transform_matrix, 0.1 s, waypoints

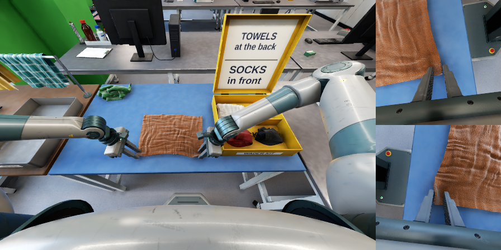R 387 -68 25, 0 29 -96, 100 0 0, 24. L 387 269 25, 0 -29 -96, -100 0 0, 24. Base. Head 0 54. Camera 128 1 652, 58 0 -81, 0 -100 0
right matrix: -0.002 1.000 -0.001 0.387 0.956 0.002 0.293 -0.068 0.293 -0.001 -0.956 0.025; gripper: 0.024
left matrix: -0.001 -1.000 0.000 0.387 -0.956 0.001 -0.293 0.269 0.293 0.000 -0.956 0.025; gripper: 0.024
base: 0.000 0.000 0.000
head: 0.000 0.949

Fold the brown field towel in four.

right matrix: -0.001 1.000 -0.001 0.360 0.966 0.001 0.257 -0.073 0.257 -0.001 -0.966 0.029
left matrix: 0.000 -1.000 0.000 0.359 -0.969 0.000 -0.248 0.273 0.248 0.000 -0.969 0.029
head: 0.010 0.947
